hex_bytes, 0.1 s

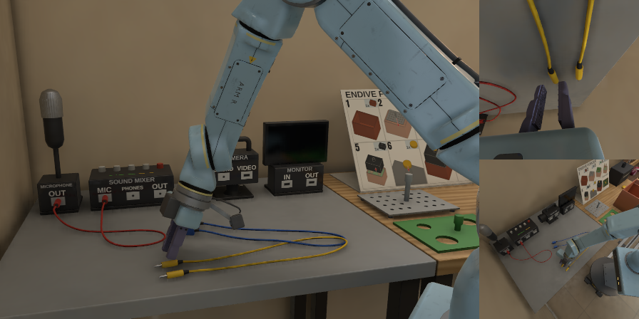R -118 338 705, -36 92 -15, 39 0 -92, 21. Camera 372, 0 24 97, 100 0 0

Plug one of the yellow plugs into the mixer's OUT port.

81880483B800800800B70
